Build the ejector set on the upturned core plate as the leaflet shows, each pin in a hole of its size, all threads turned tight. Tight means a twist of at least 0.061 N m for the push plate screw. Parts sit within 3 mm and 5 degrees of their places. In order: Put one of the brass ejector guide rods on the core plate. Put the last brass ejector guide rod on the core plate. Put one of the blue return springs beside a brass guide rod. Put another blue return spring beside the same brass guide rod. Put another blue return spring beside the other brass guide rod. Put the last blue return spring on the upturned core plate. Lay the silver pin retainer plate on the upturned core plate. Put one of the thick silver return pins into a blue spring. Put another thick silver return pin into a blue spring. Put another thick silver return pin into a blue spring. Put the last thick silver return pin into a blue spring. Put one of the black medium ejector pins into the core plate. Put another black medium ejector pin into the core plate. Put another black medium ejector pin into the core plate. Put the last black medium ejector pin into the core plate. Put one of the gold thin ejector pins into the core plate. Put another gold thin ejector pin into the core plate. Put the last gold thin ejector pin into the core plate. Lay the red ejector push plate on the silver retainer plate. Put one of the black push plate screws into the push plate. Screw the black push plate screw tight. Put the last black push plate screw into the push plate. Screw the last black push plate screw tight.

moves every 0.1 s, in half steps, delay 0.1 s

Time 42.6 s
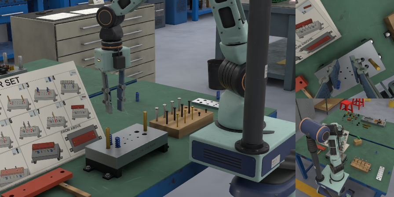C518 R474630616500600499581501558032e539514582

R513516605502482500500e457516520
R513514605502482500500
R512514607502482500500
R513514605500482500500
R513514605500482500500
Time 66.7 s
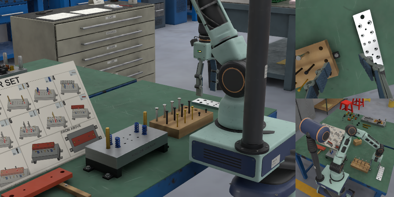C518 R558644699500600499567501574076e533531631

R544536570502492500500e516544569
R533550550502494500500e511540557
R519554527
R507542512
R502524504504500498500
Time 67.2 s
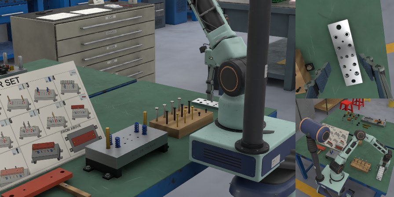C518 R567656713499600498563502578076e536541646

R500510498
hold
hold
hold
R500508504
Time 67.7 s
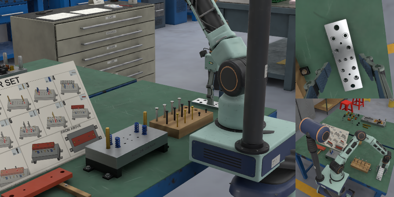C518 R567658713500600500562500578076e536541646

R500516508
R500520506
R500518502
R500512500
hold
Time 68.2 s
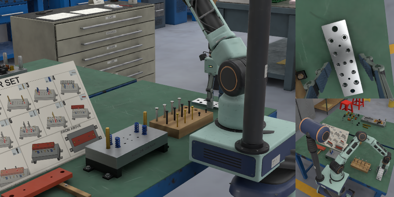C518 R567662714500600500562500578076e536544648

hold
hold
R500500500500502500460
R500500500500502500460
R500500500500500500460
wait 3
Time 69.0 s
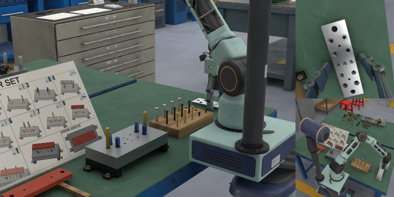C518 R567662714500600500563500578076e536544648

hold
R500500500500500500460
R500500500500500500460
R500500500500500500490
R500500500500500500490
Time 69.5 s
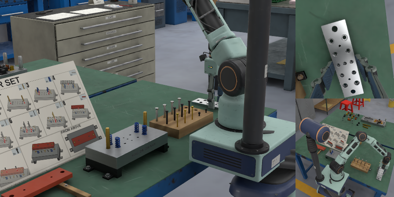C518 R567662714500600500563500578056e536544648

R500500500500500500490
R500494500
R500482500
R496456496500502500500
R491428489500504500500
R477412475502510500500e487456445
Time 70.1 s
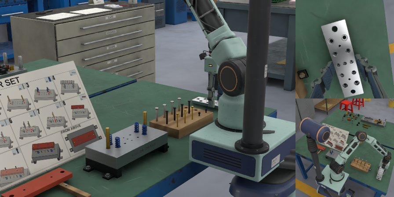C518 R566657713500600500564500577056e536540644

R460420452500520500500
R445440433500526500500
R440460427500528500500
R434468422500532500500e474464419
R434472420498532500500e476470419
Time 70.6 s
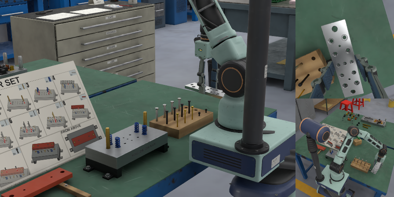C518 R554641698500600501579499561056e529527622

R432474420498532500500
R436474423500532500500
R434472422500532500500
R432472418498532502500e504480414
R434472420498530502500
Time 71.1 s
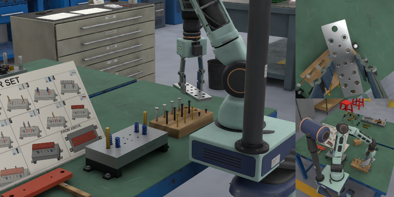C518 R536635676500600501594500534056e528520598

R434472420500530500500
R436472423500532500500
R434474420498532500500e492506417
R434474422498530500500e482516415
R432472422500530500500e483522409
